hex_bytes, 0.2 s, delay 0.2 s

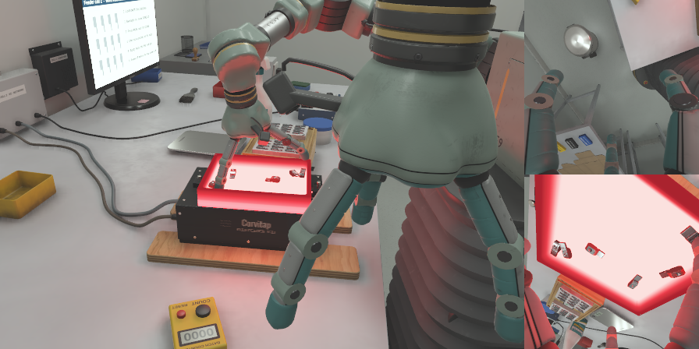R -10 365 781, 15 97 21, -98 13 12, 142, tips 0 -109 127, 95 55 129, -95 55 129. L 90 191 232, 0 100 0, 5 0 100, 142, tips 0 82 147, 71 -41 147, -71 -41 147. Base. Camera 517, 1 45 89, 100 -2 0

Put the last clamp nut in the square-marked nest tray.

7AA7D1817800800800000800800800800800800800800800800800800800800800000800800800800800800800800800800800800
